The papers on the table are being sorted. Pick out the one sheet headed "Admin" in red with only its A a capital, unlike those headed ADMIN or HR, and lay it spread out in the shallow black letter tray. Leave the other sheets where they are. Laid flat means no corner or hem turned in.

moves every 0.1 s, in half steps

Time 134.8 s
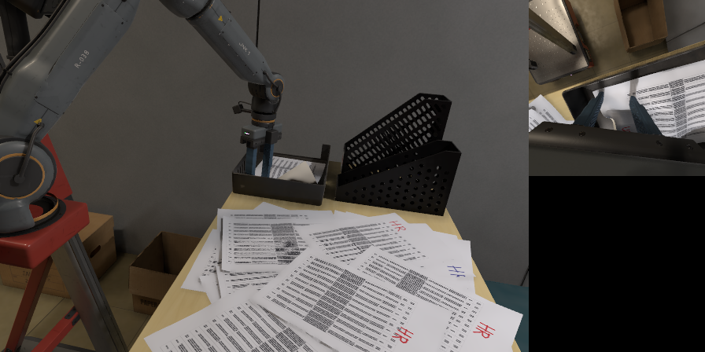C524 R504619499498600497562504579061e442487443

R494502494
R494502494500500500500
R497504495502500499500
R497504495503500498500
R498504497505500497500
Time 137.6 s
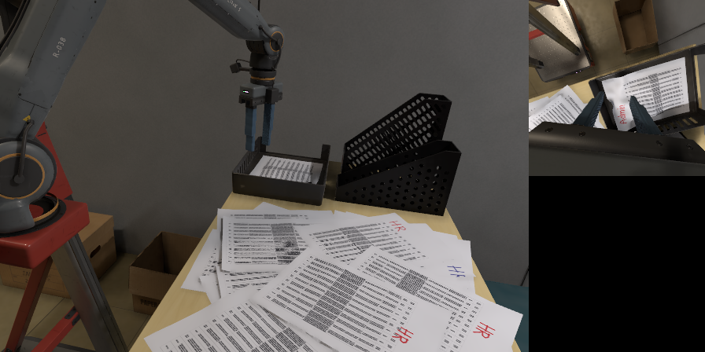C524 R503589497500600500561500579071e431477432

R500470500500500500540
R500484500498500501536
hold
R501500502500500500500
hold
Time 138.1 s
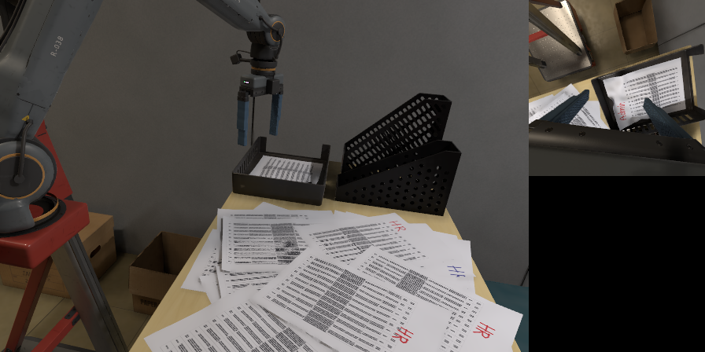C524 R503585497499600500561501579128e430476431

R500500500
hold
hold
hold
hold
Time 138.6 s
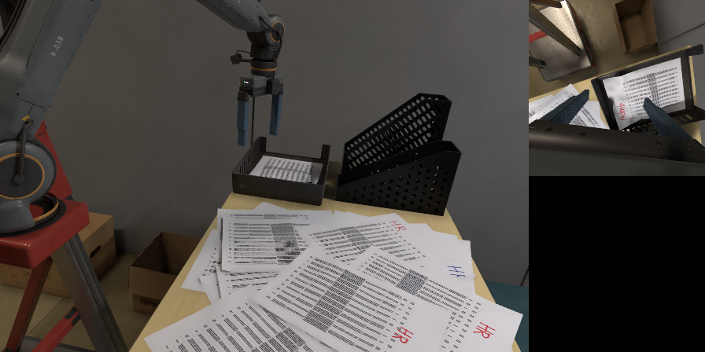C524 R503585497500600500561500579128e430476431

hold
hold
hold
hold
hold
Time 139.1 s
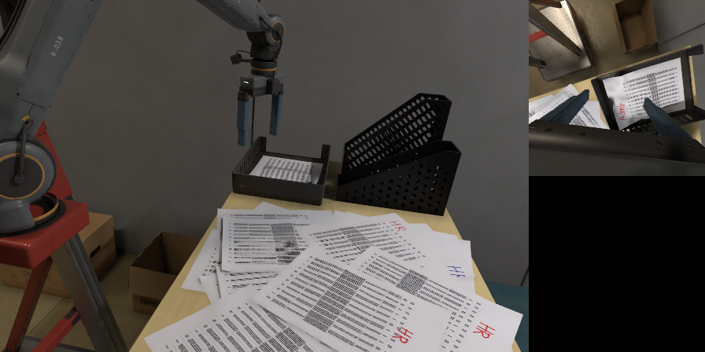C524 R503585497500600500561500579128e430476431

done
